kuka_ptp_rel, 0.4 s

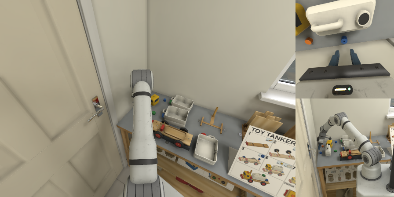R joints 49 57 71 -155 -43 109, 581 -496 839, 34 4 -94, -10 99 0, 35. Torso joints 491. Base. Head -51 39. Camera -22 83 1534, 49 -60 -63, -78 -63 0

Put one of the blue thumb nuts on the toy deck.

PTP_REL {A1 0.27, A2 0.27, A3 0.23, A4 0.01, A5 -0.08, A6 -0.27}
